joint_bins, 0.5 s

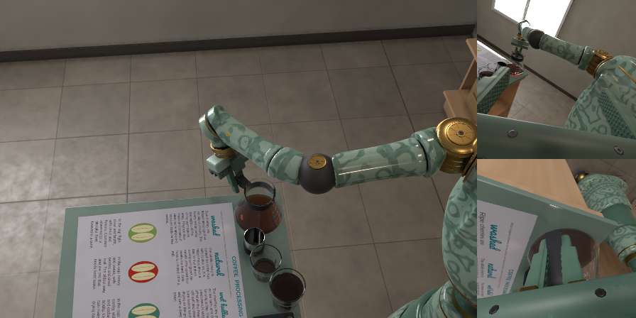R joints 82 36 98 57 47 133 -44, 278 -659 66, 4 37 -93, -99 16 2, 12. L joints 59 19 -20 94 -88 105 -61, 392 51 392, -39 -92 -7, -91 37 20, 110. Torso joints 555. Camera 931 -139 1311, -47 -37 -80, -63 77 1

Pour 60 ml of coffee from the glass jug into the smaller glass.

164 116 91 139 107 131 126 0 128 128 128 127 128 128 127 255 128
